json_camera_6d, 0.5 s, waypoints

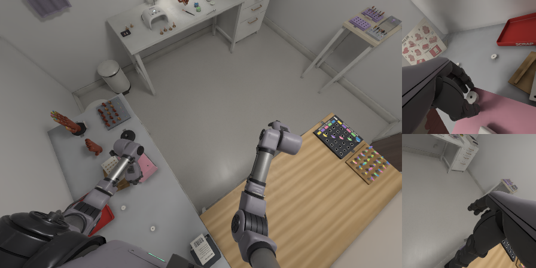R 337 7 788, 0 36 93, 38 -86 33, 96, tips 15 -12 123, 26 105 124, 5 106 125, -16 106 122, -40 102 103. L -364 230 895, 1 36 93, -8 -93 36, 32, tips 15 -23 125, 23 -70 126, 5 -70 125, -11 -40 66, -27 -38 59. Base. Camera 1052, 0 -36 -93
{"right": {"position": [0.337, 0.007, 0.788], "rotation": [-0.925, -0.353, 0.138, 0.379, -0.863, 0.335], "gripper": 0.096, "thumb": [0.015, -0.012, 0.123], "index": [0.026, 0.105, 0.124], "middle": [0.005, 0.106, 0.125], "ring": [-0.016, 0.106, 0.122], "little": [-0.040, 0.102, 0.103]}, "left": {"position": [-0.364, 0.230, 0.895], "rotation": [-0.996, 0.084, -0.017, -0.085, -0.930, 0.358], "gripper": 0.032, "thumb": [0.015, -0.023, 0.125], "index": [0.023, -0.070, 0.126], "middle": [0.005, -0.070, 0.125], "ring": [-0.011, -0.040, 0.066], "little": [-0.027, -0.038, 0.059]}, "base": [0.000, 0.000, 0.000]}

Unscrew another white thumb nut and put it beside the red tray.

{"right": {"position": [0.336, 0.007, 0.788], "rotation": [-0.925, -0.354, 0.137, 0.379, -0.862, 0.335], "gripper": 0.096, "thumb": [0.015, -0.012, 0.123], "index": [0.026, 0.105, 0.124], "middle": [0.005, 0.106, 0.125], "ring": [-0.016, 0.106, 0.122], "little": [-0.040, 0.102, 0.103]}, "left": {"position": [-0.366, 0.230, 0.896], "rotation": [-0.998, 0.054, -0.023, -0.059, -0.931, 0.361], "gripper": 0.024, "thumb": [0.015, -0.029, 0.125], "index": [0.022, -0.064, 0.126], "middle": [0.005, -0.065, 0.125], "ring": [-0.012, -0.040, 0.065], "little": [-0.027, -0.038, 0.059]}, "base": [0.000, 0.000, 0.000]}
